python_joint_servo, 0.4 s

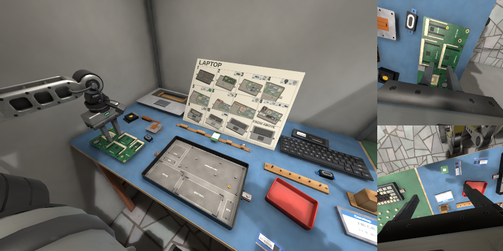R joints 100 78 -74 132 -70 107 -123, 290 -291 195, 0 0 -100, 0 100 0, 110. L joints 111 99 -112 109 -93 89 -79, 315 483 62, 1 0 -100, -100 0 -1, 30. Torso joints 301. Base. Head 29 39. Camera 115 41 423, 68 38 -63, 48 -87 0
right.servo_j([1.748, 1.368, -1.292, 2.308, -1.228, 1.873, -2.141])
right.gripper.move(0.110)
left.servo_j([1.935, 1.725, -1.962, 1.905, -1.630, 1.554, -1.378])
left.gripper.move(0.030)
torso.move(0.301)
base.move(0.000, 0.000, 0.000)
head.move(0.506, 0.679)

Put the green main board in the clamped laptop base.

left.servo_j([1.871, 1.717, -2.016, 1.894, -1.657, 1.437, -1.377])
